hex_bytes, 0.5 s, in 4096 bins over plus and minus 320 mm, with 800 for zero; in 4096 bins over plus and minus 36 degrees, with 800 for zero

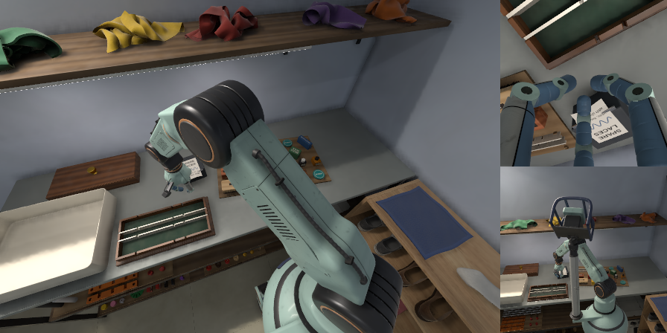R -268 646 382, -3 100 4, -77 -4 64, 20, tips 0 -18 147, 15 9 146, -15 9 147. Base. Head -19 53. Camera 765, 0 80 61, 100 0 0

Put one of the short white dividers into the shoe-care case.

4AA89181C846803C3ADBE800800800800800800800800800800800800800800
